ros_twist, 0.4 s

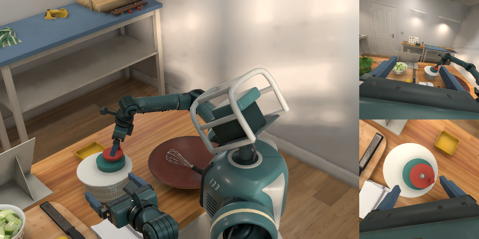R 497 -405 224, 36 -15 -92, -6 -99 14, 102. L 378 254 568, 62 -78 -7, -78 -62 -4, 110. Base. Camera 157 1150 1345, 4 -84 -55, -100 -2 -5

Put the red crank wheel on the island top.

right_twist: {linear: {x: 0.044, y: -0.039, z: -0.005}, angular: {x: 0.24, y: -0.19, z: -0.66}}
right_gripper: {position: 0.102}
left_twist: {linear: {x: 0.000, y: 0.000, z: 0.000}, angular: {x: 0.00, y: 0.00, z: 0.00}}
left_gripper: {position: 0.110}
cmd_vel: {linear: {x: 0.000, y: 0.000}, angular: {z: 0.000}}
